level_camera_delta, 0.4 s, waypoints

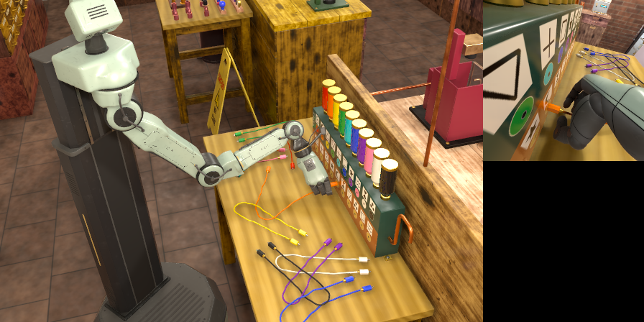R 242 1300 1494, 37 91 18, 16 12 -98, 11, tips 22 35 129, 23 77 130, 8 53 88, -13 48 79. Base. Camera 1331, -4 61 79, 100 6 0

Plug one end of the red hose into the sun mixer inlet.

R496496500500500500499t500500500i500500500m500500502r500500501 B500500500
